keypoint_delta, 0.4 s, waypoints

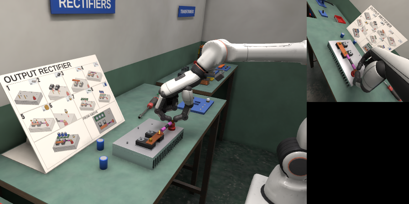R 94 401 856, 0 100 0, -100 0 -4, 0, tips 25 55 155, 27 81 155, 9 62 91, -14 58 81, -31 58 74. Base. Camera 476, 2 36 93, 100 -6 0

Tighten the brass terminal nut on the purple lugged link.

R499502499505499493498499509t503524485i503480488m500502497r500501499l500500499 B499500500
